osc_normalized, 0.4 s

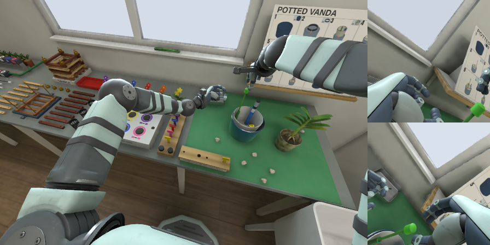R 659 -113 1086, 8 -7 -99, 100 0 8, 30, tips 12 18 105, 20 61 105, 6 60 105, -8 34 56. L 671 -38 1015, 22 -97 -5, -97 -22 5, 13, tips 14 -21 91, 14 -58 92, 5 -37 62, -8 -34 55. Base. Head 15 51. Camera 129 19 1446, 60 16 -78, 25 -97 0

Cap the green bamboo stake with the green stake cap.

[-0.295, -0.090, -0.016, 0.071, 0.074, -0.325, 0.77, -0.001, 0.031, 0.003, 0.001, -0.028, 0.001, -0.001, -0.022, -0.002, 0.007, -0.004, 0.005, 0.000, 0.000, 0.000, 0.000, 0.000, 0.000, 0.67, 0.000, 0.000, 0.000, 0.000, 0.000, 0.000, 0.000, 0.000, 0.000, 0.000, 0.000, 0.000, 0.000, 0.000, 0.000, 0.000, 0.000]
